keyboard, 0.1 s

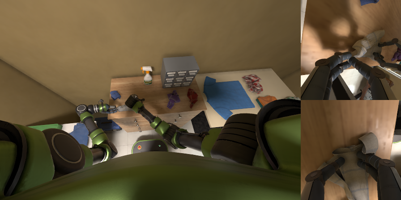R -128 836 370, 1 100 0, 10 0 -100, 25, tips 0 -22 145, 12 20 147, -12 21 147. L -297 804 317, 54 82 20, 76 -57 29, 0, tips 0 4 145, 12 -7 146, -12 -5 147. Base. Camera 1015, 0 89 46, 100 0 0

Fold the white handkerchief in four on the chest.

R> x10
